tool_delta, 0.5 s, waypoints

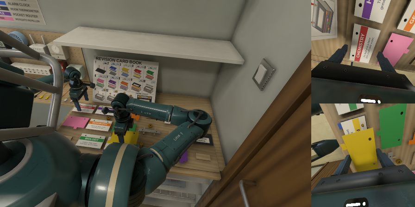R -113 609 460, 0 100 0, 12 0 99, 75. L -407 643 711, 1 100 0, -11 0 -99, 88. Base. Camera 700, 4 65 76, 100 -6 0

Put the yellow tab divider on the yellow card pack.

R532489502500499500494 B500500500
